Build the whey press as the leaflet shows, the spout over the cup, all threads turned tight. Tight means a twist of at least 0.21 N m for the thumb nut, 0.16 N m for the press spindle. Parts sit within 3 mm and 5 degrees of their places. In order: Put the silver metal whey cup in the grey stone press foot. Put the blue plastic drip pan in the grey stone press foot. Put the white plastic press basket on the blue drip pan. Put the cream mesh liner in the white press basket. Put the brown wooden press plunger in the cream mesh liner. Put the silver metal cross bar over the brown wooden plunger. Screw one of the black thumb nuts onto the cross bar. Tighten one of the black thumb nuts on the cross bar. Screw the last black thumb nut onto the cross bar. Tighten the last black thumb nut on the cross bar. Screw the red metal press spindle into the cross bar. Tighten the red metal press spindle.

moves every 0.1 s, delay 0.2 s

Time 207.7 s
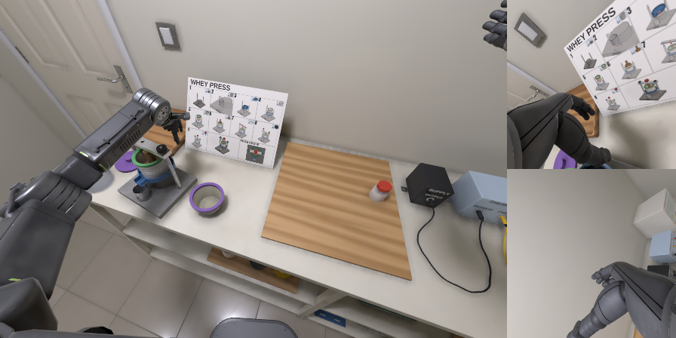C548 R581511346475500597591533524081t513490603i518589604m503590605r489590602l476588586e613505238 L430612391500600500519500402056t513495604i520426606m505426605r491466556l482467550e405576299

hold
B500498497
B498492489
L501499499 B496483477
B494475464
B491467452
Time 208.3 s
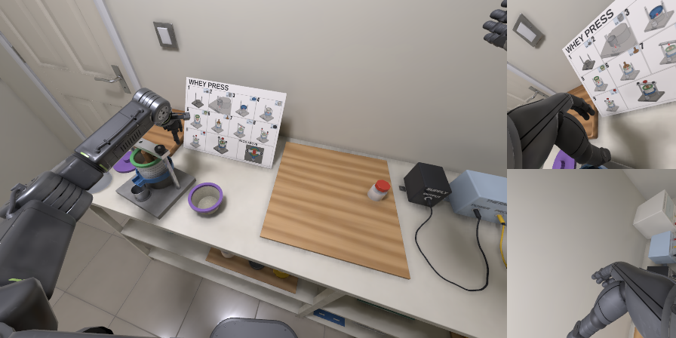C549 R581510346475500597592533524081t513490603i518589604m503590605r489590602l476588586e615505238 L430612391500600500519500402056t513495604i520426606m505426605r491466556l482467550e406577298

B489460442
B487454434
B486450428
B485448425
B485447423
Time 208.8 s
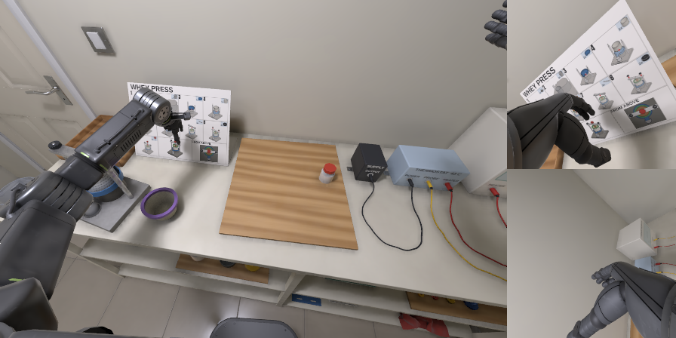C549 R581511345475500597591533524081t513490603i518589604m503590605r489590602l476588586e617505233 L430612391500600500519500402056t513495604i520426606m505426605r491466556l482467550e410577300

B484447423
B485449425
B486452430
B488456437
B490462446
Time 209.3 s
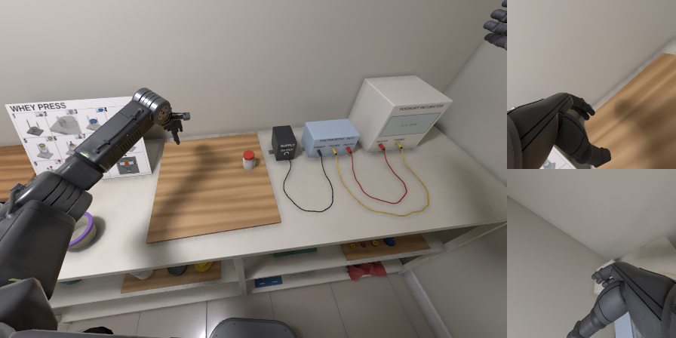C549 R581511345475500597591533524081t513490603i518589604m503590605r489590602l476588586e616505234 L429612391499600500519500402056t513495604i520426606m505426605r491466556l482467550e408577300

B492470456
B494478467
B497486480
hold
hold
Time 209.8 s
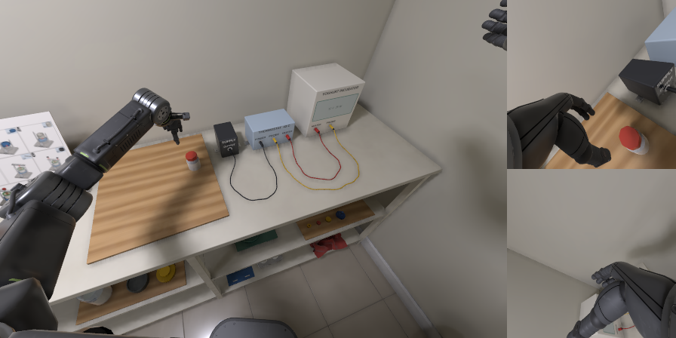C548 R581511346475499597591533524081t513490603i518589604m503590605r489590602l476588586e612505238 L429612392499600500519500402056t513495604i520426606m505426605r491466556l482467550e404577299

hold
hold
hold
hold
hold
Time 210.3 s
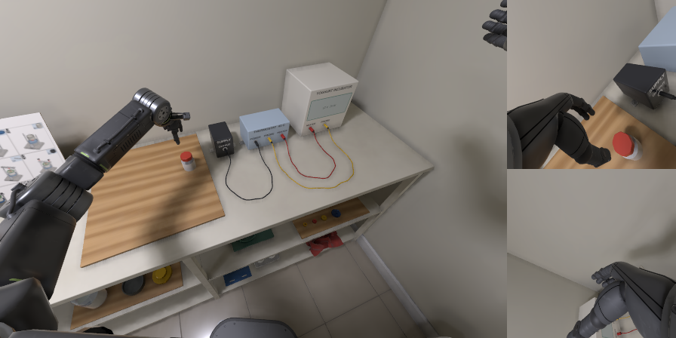C549 R581510346475500597592533524081t513490603i518589604m503590605r489590602l476588586e614505238 L430612391500600500519500402056t513495604i520426606m505426605r491466556l482467550e406577299

hold
hold
hold
hold
hold
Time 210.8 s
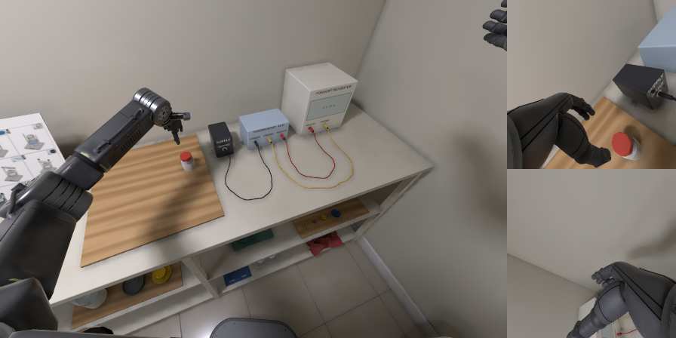C548 R581510346475500597591533524081t513490603i518589604m503590605r489590602l476588586e613505238 L430612392500600500519500402056t513495604i520426606m505426605r491466556l482467550e405577299

L500506498500503500500
L500514497500506500500
L500526497500511500500
L501534496500514500500
L500536496501513499500
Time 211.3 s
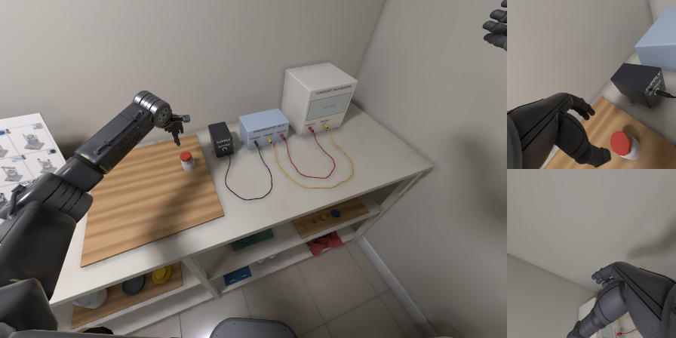C548 R581510346475500597591533524081t513490603i518589604m503590605r489590602l476588586e613505238 L430614391500600500516500401056t513495604i520426606m505426605r491466556l482467550e405577298

L500530497501509499500
L500520498
hold
hold
hold
